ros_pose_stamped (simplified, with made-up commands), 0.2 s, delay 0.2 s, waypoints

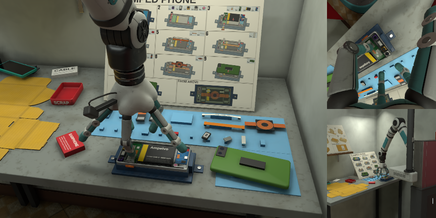R 525 9 48, 0 0 -100, 97 24 0, 75, tips 0 -46 147, 113 -37 129, 27 38 147, -27 37 147, -109 -35 133. Base. Camera 81 -281 485, 74 37 -57, 42 -91 -4
pose: {position: {x: 0.5254, y: 0.0093, z: 0.0480}, orientation: {x: 0.617, y: 0.787, z: 0.000, w: 0.001}}
gripper: {position: 0.0754}
thumb: {thumb_x: 0.0000, thumb_y: -0.0455, thumb_z: 0.1469}
index: {index_x: 0.1127, index_y: -0.0365, index_z: 0.1290}
middle: {middle_x: 0.0268, middle_y: 0.0375, middle_z: 0.1469}
ring: {ring_x: -0.0267, ring_y: 0.0367, ring_z: 0.1467}
little: {little_x: -0.1089, little_y: -0.0352, little_z: 0.1328}
base: {forward: 0.0000, left: 0.0000, turn_left: 0.000}

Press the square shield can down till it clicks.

pose: {position: {x: 0.5255, y: 0.0095, z: 0.0418}, orientation: {x: 0.618, y: 0.786, z: 0.000, w: -0.002}}
gripper: {position: 0.0750}
thumb: {thumb_x: 0.0000, thumb_y: -0.0453, thumb_z: 0.1468}
index: {index_x: 0.1128, index_y: -0.0365, index_z: 0.1289}
middle: {middle_x: 0.0268, middle_y: 0.0376, middle_z: 0.1471}
ring: {ring_x: -0.0267, ring_y: 0.0367, ring_z: 0.1470}
little: {little_x: -0.1131, little_y: -0.0364, little_z: 0.1287}
base: {forward: 0.0004, left: 0.0003, turn_left: 0.000}
